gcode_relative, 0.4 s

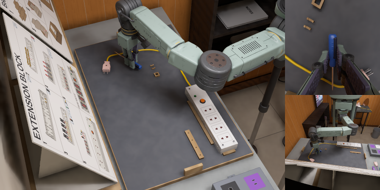R 725 -194 52, 0 0 -100, 85 53 0, 15. Base. Camera 972 861 1124, -17 -63 -76, -96 28 -2

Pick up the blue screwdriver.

G91 G1 X-11.6 Y36.2 Z31.9 A4.4 B2.9 C20.6 S12.2
